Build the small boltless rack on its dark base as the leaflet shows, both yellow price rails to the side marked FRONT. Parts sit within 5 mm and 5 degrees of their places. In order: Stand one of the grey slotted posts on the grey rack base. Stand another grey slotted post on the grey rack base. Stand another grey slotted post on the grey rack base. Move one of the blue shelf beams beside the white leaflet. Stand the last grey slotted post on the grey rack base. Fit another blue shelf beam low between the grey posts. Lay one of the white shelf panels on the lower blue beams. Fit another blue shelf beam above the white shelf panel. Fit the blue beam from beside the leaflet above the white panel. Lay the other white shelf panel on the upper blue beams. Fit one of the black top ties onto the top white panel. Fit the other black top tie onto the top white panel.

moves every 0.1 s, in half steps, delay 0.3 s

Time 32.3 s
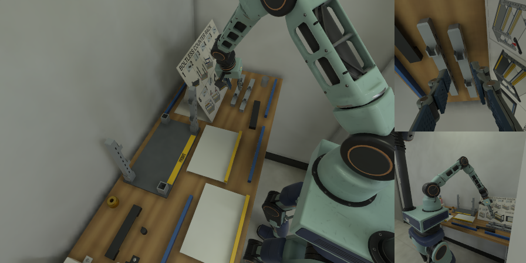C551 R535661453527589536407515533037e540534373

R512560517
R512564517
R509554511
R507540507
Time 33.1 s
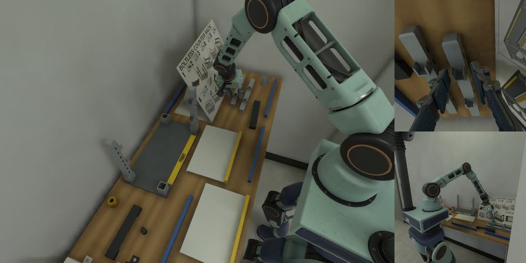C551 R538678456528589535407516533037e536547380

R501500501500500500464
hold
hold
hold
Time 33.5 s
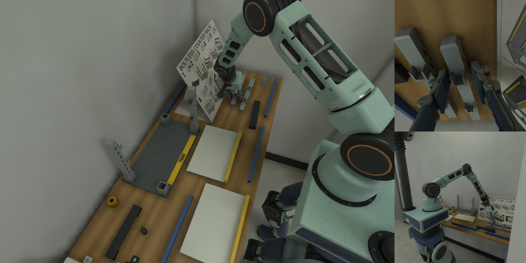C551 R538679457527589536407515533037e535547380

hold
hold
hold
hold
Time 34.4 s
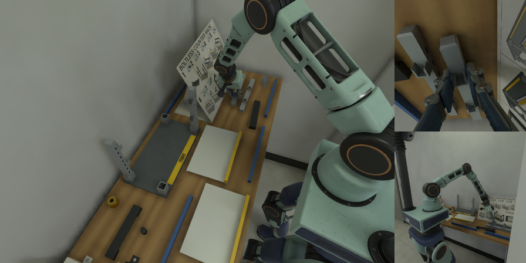C551 R538675457527589536407515533022e537544379

R482432466e509450459
R474436447e503448450
R466438434
R459442424
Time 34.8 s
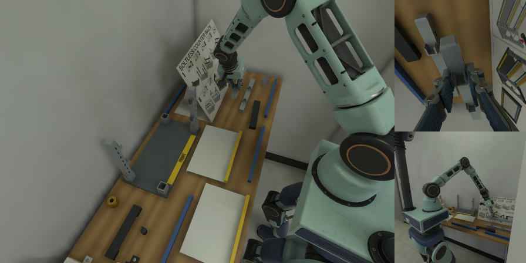C551 R536660453527589536407515533022e542532373

R456448419497502500500
R455456417487502504500
R452460414478502509500
R449462415471502513500
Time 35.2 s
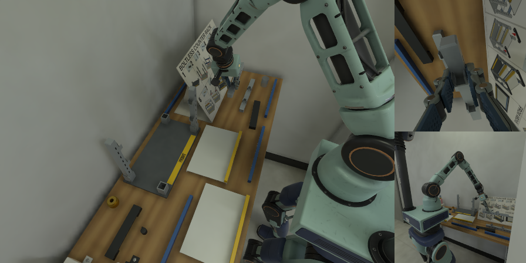C551 R528647437527590535407515533022e542522360

R449466415466502515500
R445468413462502519500
R446470415461504518500
R443472412459504519500
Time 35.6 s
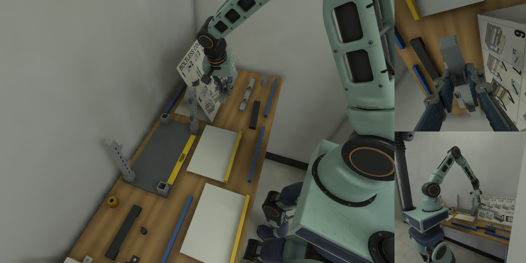C551 R517639418519597516406513532022e550515356

R442474410455504521500
R442478413455504521500e517510531
R439478413454504522500
R438480412454504522500
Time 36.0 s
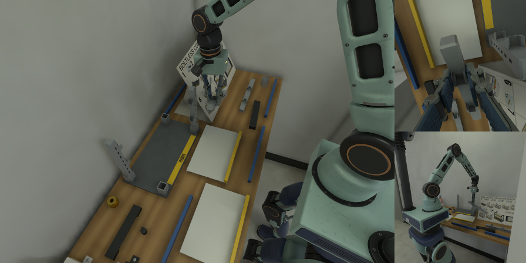C551 R506633399506599486405510530022e555514358

R438480412454504522500
R438484412455504521500
R436486413455504521500
R435488415456504519500
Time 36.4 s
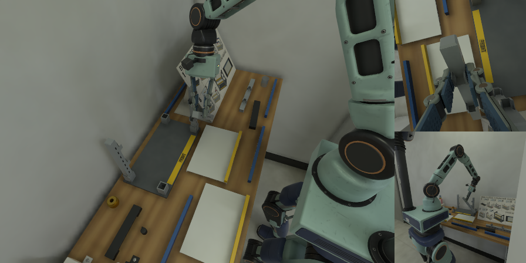C551 R491628377489586450405505530022e556517365

R435488418458504518500
R434490416462502516500
R434494419465502516500e481546537
R441496429471504513500e482544533
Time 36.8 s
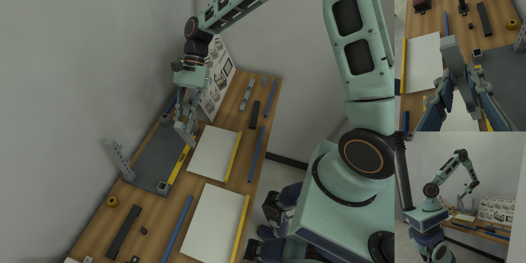C551 R479625361479567429405502531022e553525373

R450498440476504510500
R464500457485502507500
R475502471490502504500
R486502483
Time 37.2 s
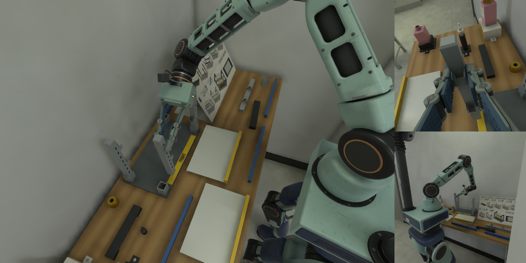C551 R466624344472546416405500531022e549534379

R494502492497500500500
hold
hold
hold
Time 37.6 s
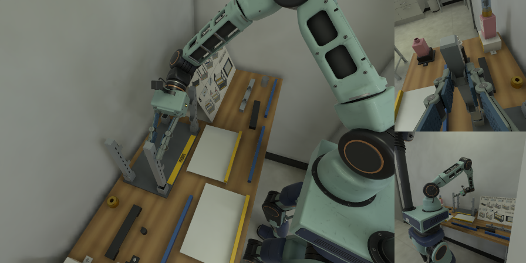C551 R463625340471543415405500532022e546536380

R500502500
R500506500499502501500
R500510500
R500510500
R499510501
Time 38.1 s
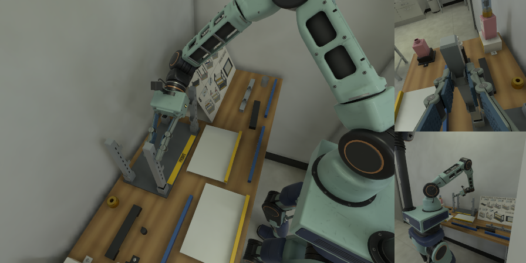C551 R463625340471543414405500532022e546537380

R500512500
R500512500
R500510500
R500510500
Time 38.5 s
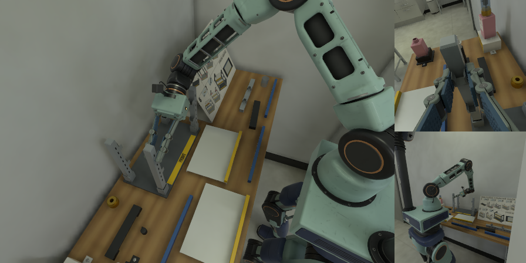C551 R463628340470542414405500533022e546539381

R500510500
R500508500
R500508500
R500510500
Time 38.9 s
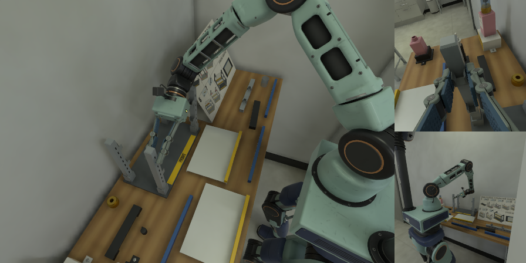C551 R463630340470542414405500533022e545540382

R500510500
R500510500
R500510500
R500510500
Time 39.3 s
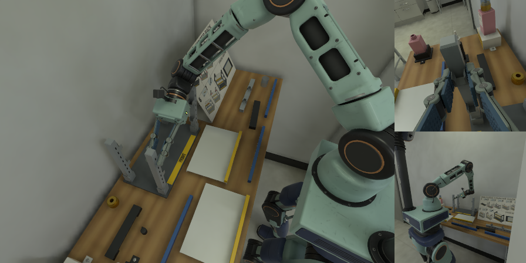C551 R463633340470542414406500533022e544541383

R500510500
R500510500
R500508500
R500508500
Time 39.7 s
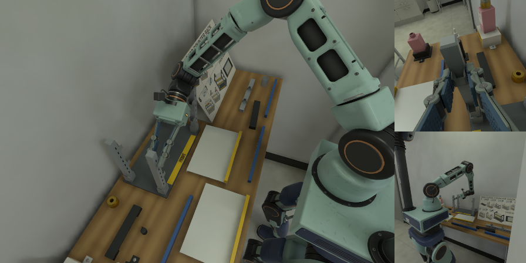C551 R463635340470542414405500533022e544543383

R500508500
R499508499
R500506500
hold
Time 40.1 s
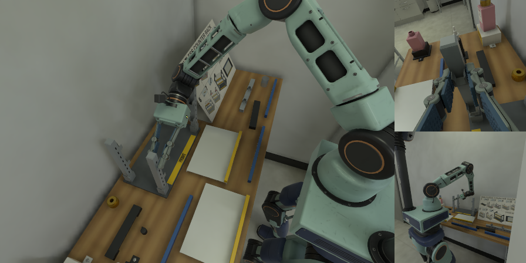C551 R463637340470542414405500533022e543544384

hold
R499500499
hold
hold
hold
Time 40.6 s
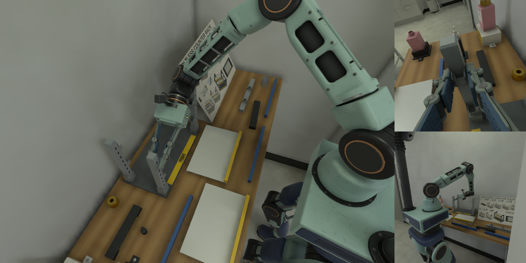C551 R463637340470542414405500533021e543544384

hold
hold
R500500500500500500518
hold
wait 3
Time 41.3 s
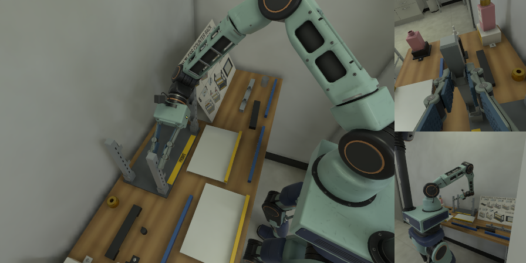C551 R463637340471543414406500533027e543544384

hold
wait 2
R507492518
R513482538501500499500
R516476558507502498500
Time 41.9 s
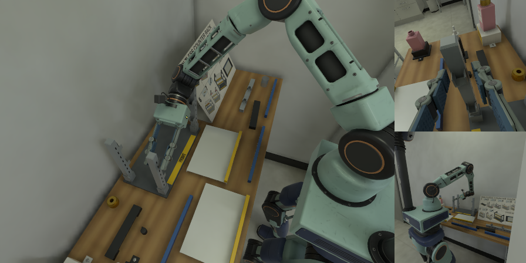C551 R463637340470543414405500533040e543544384

R517476569515502496484
R515482582530502492500
R510494593542504488500
R503508598549506486500
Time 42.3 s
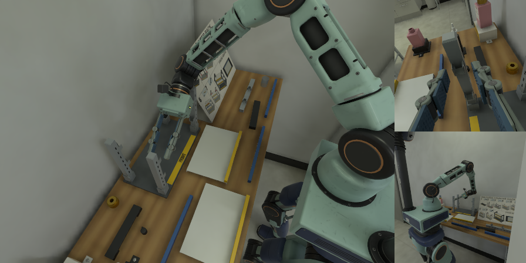C551 R466632352470548417406500534037e547540383

R494520598554508485500
R490528594556508485500
R486532589558508486500
R484536582556508488500
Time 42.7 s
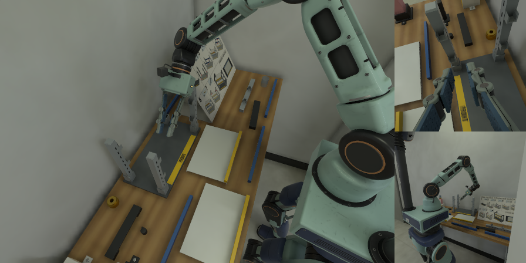C551 R467633372473575440407496537024e547530374

R483536584559510488500
R483536581559510488500
R483534581558510489500
R482534585559510491500
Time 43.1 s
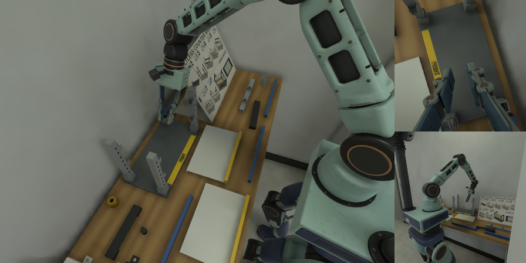C551 R464641391479595478409489540024e540526364

R482534591559510491500
R483532589556508491500
R484530585551506494500
R486524575544506495500
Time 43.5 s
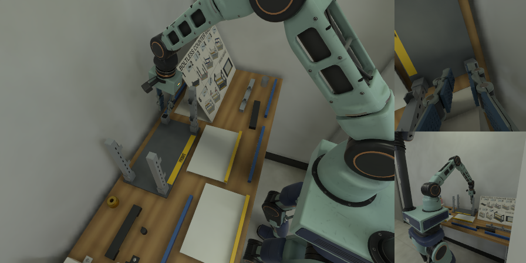C551 R460649412487596525411478540024e527529351

R488520561534504497500
R491516547524502498500
R495512531516502498500
R497508517508502500500
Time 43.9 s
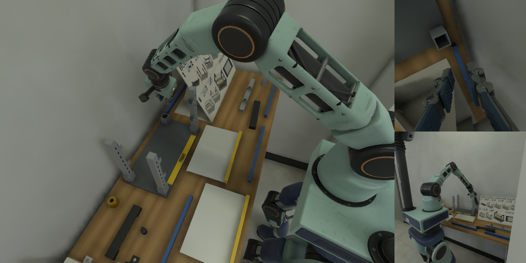C551 R457653426491587549412471537024e514540341

R499506507
R500502503503500500500
hold
hold
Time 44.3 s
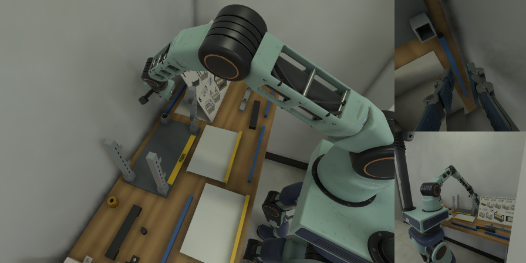C551 R457655430492583555412469536024e511545339

hold
R502522507
R503544514
R503562523
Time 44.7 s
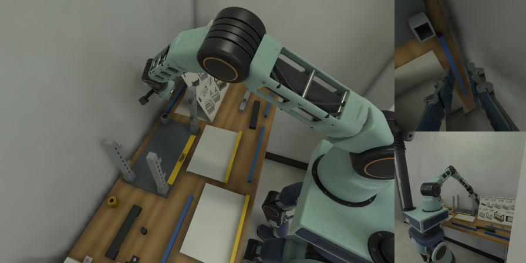C551 R457655431493583556412468535024e510545339

R505566524
R506564523
R503556520
R502544516
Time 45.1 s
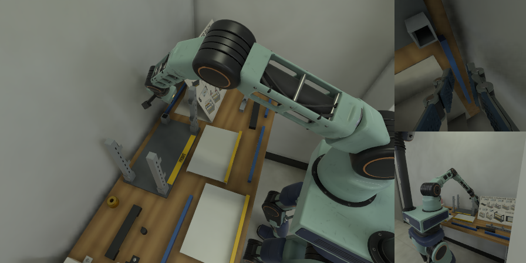C551 R457667435493583555412469535024e507554343

R503534511500498500500
R502520507
R501512504
R500508503
